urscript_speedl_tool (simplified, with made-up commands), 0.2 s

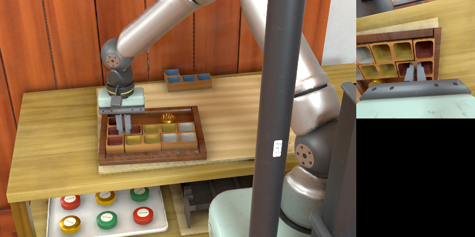R -148 758 1110, 0 100 0, -100 0 -8, 6. Camera 1622, -1 54 84, 100 1 0

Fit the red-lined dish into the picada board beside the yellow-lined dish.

speedl(in_tool([0.000, 0.000, 0.000, 0.00, 0.00, 0.00]), a=5)
rq_move(254)
